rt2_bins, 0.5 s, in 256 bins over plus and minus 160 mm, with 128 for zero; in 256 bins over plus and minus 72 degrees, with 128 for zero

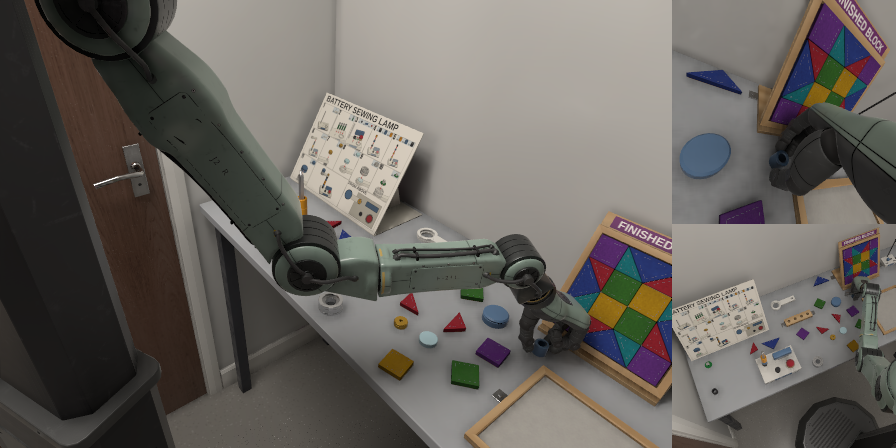R 467 -540 28, 0 0 -100, 60 -80 0, 30, tips 20 30 148, 31 78 150, 8 80 150, -14 48 79. Base. Camera -281 -465 704, 74 39 -54, 47 -88 2

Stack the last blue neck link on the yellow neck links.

0 128 128 126 128 128 128 221 128 130 128 128 122 128 128 122 128 128 128 128 128 128 128
